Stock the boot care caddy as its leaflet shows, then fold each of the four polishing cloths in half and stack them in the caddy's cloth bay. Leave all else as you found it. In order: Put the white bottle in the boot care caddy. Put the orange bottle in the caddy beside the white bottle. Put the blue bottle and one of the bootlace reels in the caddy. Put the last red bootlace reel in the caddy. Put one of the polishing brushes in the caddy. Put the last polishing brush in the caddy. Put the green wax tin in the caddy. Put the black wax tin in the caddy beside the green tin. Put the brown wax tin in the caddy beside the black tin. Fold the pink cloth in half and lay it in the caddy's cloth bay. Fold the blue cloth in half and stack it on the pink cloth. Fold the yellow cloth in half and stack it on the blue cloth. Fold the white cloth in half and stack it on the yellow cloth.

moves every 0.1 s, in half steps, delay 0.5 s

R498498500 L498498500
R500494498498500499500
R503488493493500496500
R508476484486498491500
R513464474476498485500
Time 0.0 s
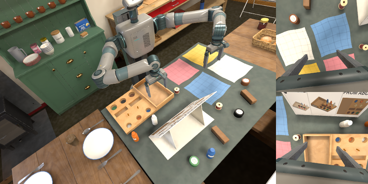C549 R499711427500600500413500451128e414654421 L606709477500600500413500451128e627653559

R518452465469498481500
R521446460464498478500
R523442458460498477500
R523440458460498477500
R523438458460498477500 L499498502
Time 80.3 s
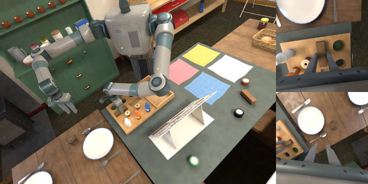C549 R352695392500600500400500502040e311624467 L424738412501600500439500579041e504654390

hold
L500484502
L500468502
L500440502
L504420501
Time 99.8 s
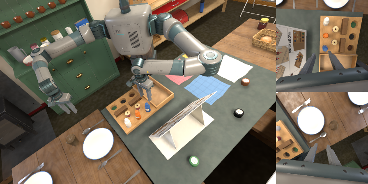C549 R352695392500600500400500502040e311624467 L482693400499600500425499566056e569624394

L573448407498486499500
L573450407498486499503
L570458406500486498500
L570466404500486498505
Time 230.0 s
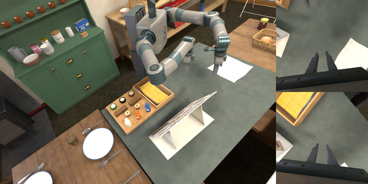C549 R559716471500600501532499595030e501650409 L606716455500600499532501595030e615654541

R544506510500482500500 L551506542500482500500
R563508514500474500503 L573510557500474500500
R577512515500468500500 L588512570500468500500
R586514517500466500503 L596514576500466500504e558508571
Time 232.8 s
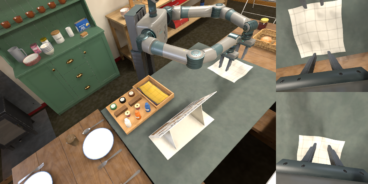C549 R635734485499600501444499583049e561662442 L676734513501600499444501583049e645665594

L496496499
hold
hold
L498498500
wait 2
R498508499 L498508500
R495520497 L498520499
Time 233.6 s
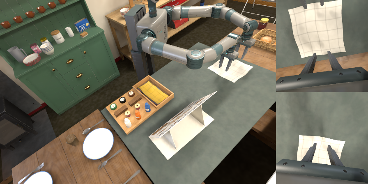C549 R635734485500600501444499583049e561662442 L676734513501600499444501583049e645665594

R495536497 L497538497500500502500
R495546497498500499500 L497548495
R495548497 L497550495502500501500
R495542497 L495542497
R496530499 L496530499
R498520499 L496520501
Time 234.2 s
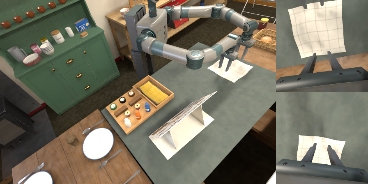C549 R635736485500600501444499583049e561663442 L676736513501600499444501583049e645667593

R498512500 L499514502e498506492
R498510500 L500508502
hold
hold
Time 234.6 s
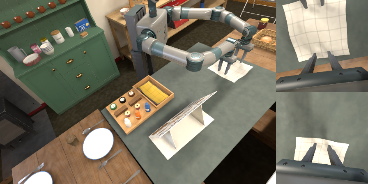C549 R634744484500600500444500583049e561668442 L675744512500600500444499583049e644671591

hold
R498504500500500500496 L498502500500500500495
hold
hold
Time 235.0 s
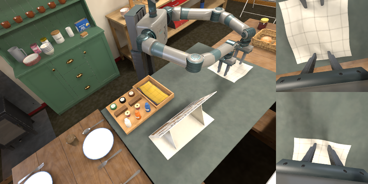C549 R634746484500600500444500583049e561669442 L675747512500600500444500583049e644671591

hold
R498502500500500500494 L499502502500500500495
hold
hold
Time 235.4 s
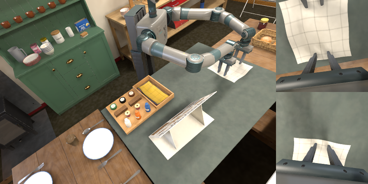C549 R634746484500600500444500583045e561669442 L675747512500600500444500583044e644671591

hold
R500502500500502498495 L499502502500500500495
hold
hold
R498502500500500500500
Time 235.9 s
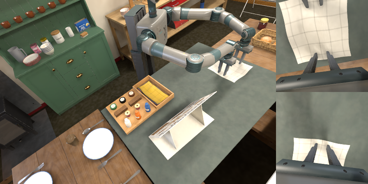C549 R634746484500600500444500583039e561669442 L675747512500600500444500583040e644671591

R498502500498500500494 L498502500500500502494
hold
hold
hold
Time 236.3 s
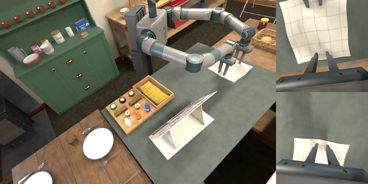C549 R634746484500600500444500583035e561669442 L675747512500600500444500583035e644671591

R500502498500500500495 L497502503500500500495
hold
R500502498500500500495 L497502503500500500495
hold
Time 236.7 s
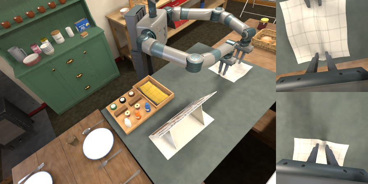C549 R634746484500600500444500583029e561669442 L675747512500600500444500583029e644671591

hold
R498502500500500498495 L499502502500500500495
hold
hold
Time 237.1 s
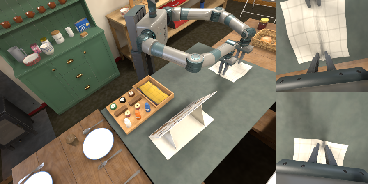C549 R634746484500600500444500583020e561669442 L675747512500600500444500583020e644671591

hold
R498502499500500500495 L499502502500498500495
hold
R498502499500500500497 L498502500500500500497
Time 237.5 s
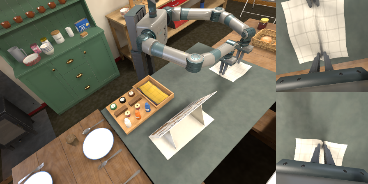C549 R634746484500600500444500583015e561669442 L675747512500600500444500583015e644671591

hold
R498504499500500500497 L498502500500500500497
hold
hold
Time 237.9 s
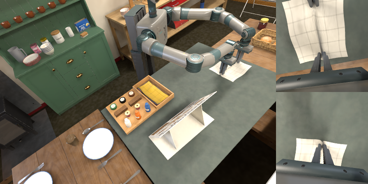C549 R634746484500600500444500583010e561669442 L675747512500600500444500583010e644671591

hold
R498498499 L499496502
R498490499498500500504 L499490502500500500504
R498476499 L499476502
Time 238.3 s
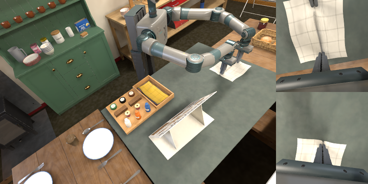C549 R634746484500600500444500583002e561669442 L675747512500600500444500583002e644672591

R498460500 L497460503
R496448501500500500500e502468501 L497446503e500488498
R496442501 L496442501e500470492
R496438501 L496438501
R496436501 L494436499
R492432500 L492432500
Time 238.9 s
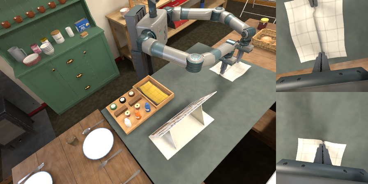C549 R635744484500600500444500583002e561667442 L676744512500600500444500583002e645670592

R490428500 L490428502
R490426502 L490426502
R488426503 L488426503
R482428504500504500500 L485428499500504502500
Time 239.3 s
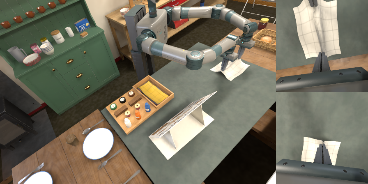C549 R634734484500600500444500583002e560661441 L675734512500600500444500583002e645664592

R473428506500508500500 L481428496500508502500e494460485
R458428512500514500500 L471428490502514500500
R442432518500520502500 L462430486502520500500
R430440525500526502500 L451438483500526500500
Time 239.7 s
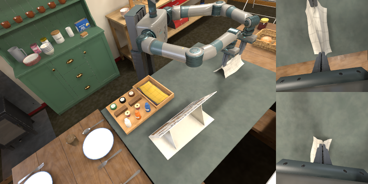C549 R633721484500600500444500583002e559654441 L674722512500600500444500583002e645658593

R420450529500530502500 L444450482500530500500
R413466531500534500500 L436466480500534500500
R407478534500536502500 L427478478500536500500
R405488533500536502500e466480477 L422488475500536500500
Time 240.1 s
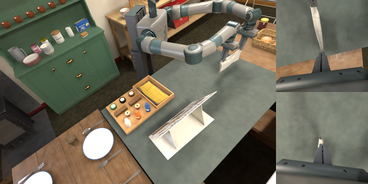C549 R627710486501600500450501586002e556647438 L670710510500600500450500586002e644651591

R403494535500536502500 L418494474500536500500
R406496536500536502500 L416496476500536500500e493496477
R406498536502538501500 L414496477500536502500
R408496538502538501500 L414496475500538502500
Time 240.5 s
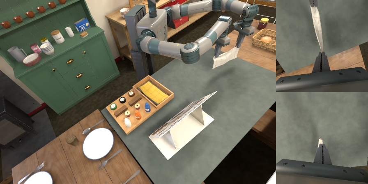C549 R613703491501600499467501594002e550642434 L660703507500600500467500594002e643648590

R408496538500536502500 L412498473500538502500
R410496537500536502500 L410496474500536500500
R415496538500536502500 L410496476500536500500
R418496538500534502500 L411496478500534500500
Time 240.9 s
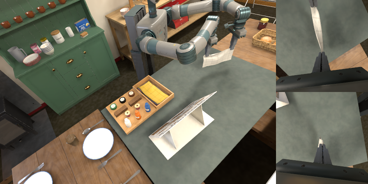C549 R597702496501600499488501599002e544638431 L646702502501600500488500599002e642647587

R426496534500532502500 L417496478500532502500
R442498526500526502500e492480500 L433498485500526502500e487498472
R461498517502518501500 L453498491499518502500
R478498511500510502500 L474498496498510500500
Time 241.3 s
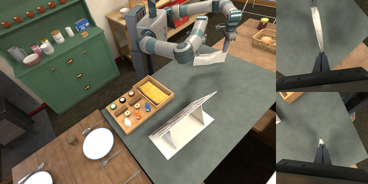C549 R582702503501600499510501599002e541635429 L631702498501600501510499600002e640647581

hold
hold
R499498502500500500500
hold
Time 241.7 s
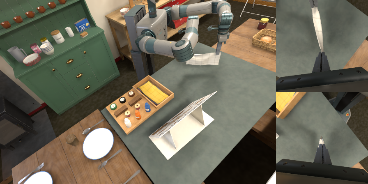C549 R571701507500600499526500596002e540631429 L619701494500600501526499596003e638646576

hold
hold
hold
R499500504
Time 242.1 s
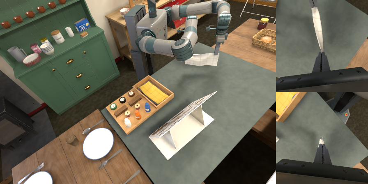C549 R570701508500600500528500596002e540631430 L617701494500600500528500596003e638646575

L499498504
hold
hold
hold
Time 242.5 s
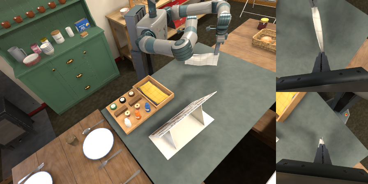C549 R570701508500600500528500596002e539631430 L617701494500600500528500596003e638646575

hold
B499500498
B497499490
B492497476
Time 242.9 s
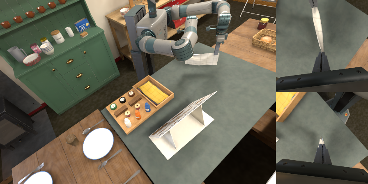C549 R570701508500600500528500596002e540631430 L617701494500600500528500596003e638646576

B487496461
B483495449
L494496499 B480494438
B476493429
B474493424
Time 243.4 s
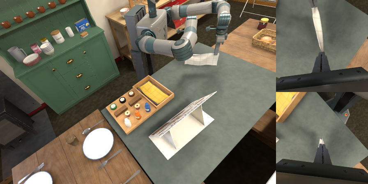C549 R569701507499600500530501595002e534631429 L616702492500600500530500596003e637646572

B474493421
B475494422
B475494425
B477494432
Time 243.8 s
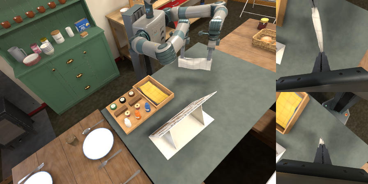C549 R550701498500600500544500590002e501631427 L594701477500600500544500590003e626646550

B481494441
B485495453
B489497467
B494498482
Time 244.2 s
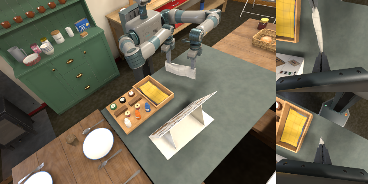C549 R521701492500600500563500578002e458631432 L559701461500600500563500578003e607646526

hold
hold
hold
R499498502
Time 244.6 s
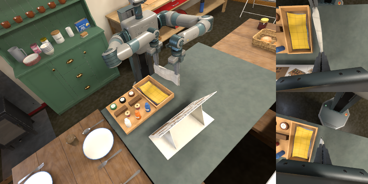C549 R500701491500600500574500567002e432631441 L533701454500600500574500567003e592646512

hold
hold
hold
hold
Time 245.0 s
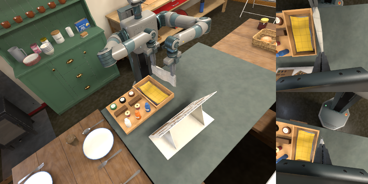C549 R498701491499600500575500566002e430631442 L530702454500600500575500566003e591647511

hold
hold
hold
hold
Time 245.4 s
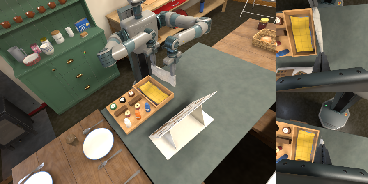C549 R497701491500600500575500566002e430631442 L530701454500600500575500566003e591646511

hold
hold
hold
hold
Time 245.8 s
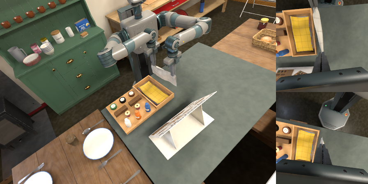C549 R498701491500600500575500566002e430631442 L530701454500600500575500566003e591646511

hold
hold
hold
hold
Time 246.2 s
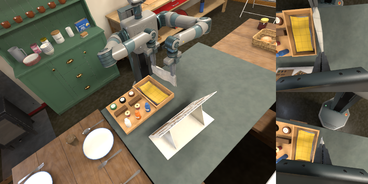C549 R498701491500600500575500566002e430631442 L530701454500600500575500566003e591646511

hold
R494498499 L493498497
R486500493500502500500 L484498492500502500500
R474500486500504500500 L469500481500504500500
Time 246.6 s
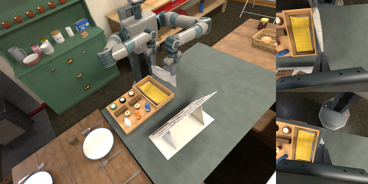C549 R498701491500600500575500566002e430631442 L530701454500600500575500566003e591646511

R464502480500506500500 L457500473500506500500
R457502475500506500500 L450502469498506500500
R457502473500506500500 L447502467498506500500
R460506477500506500500 L452506470498506500500
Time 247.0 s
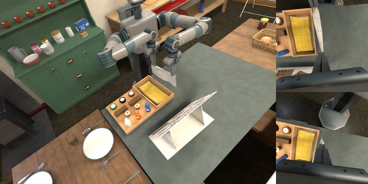C549 R497701491500600500575500566002e428631442 L530701454500600500575500566003e590646511

R466512479 L459512475498506500500
R474522486499504502500 L471522482
R483530490 L481532488
R491536496 L490536494
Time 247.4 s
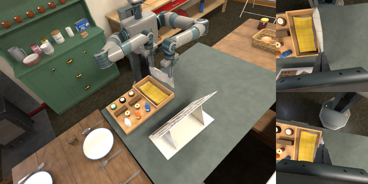C549 R491702487500600500577500563002e419633441 L522702449500600500577500564003e582647506

R495538497 L495538497
R496538499 L496536499e495516495
R496536499 L496536499e492516494
R491532496 L491532496
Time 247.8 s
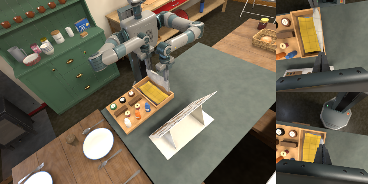C549 R485705483500600500579500561002e413637441 L515705444500600500579500561003e576649503

R486530491 L486530491
R478530487 L478528487
R474530484e457526502 L473530482
R471530480e454524505 L473532480
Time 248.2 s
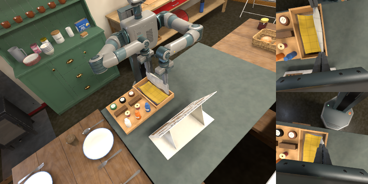C549 R484711482499600500579501561002e412641440 L514712443500600500579500561003e575652502

R471530480e452524505 L471532480
R471534480e452528505 L473532480
R471534480500500500500 L471532480
R473534480 L471534480
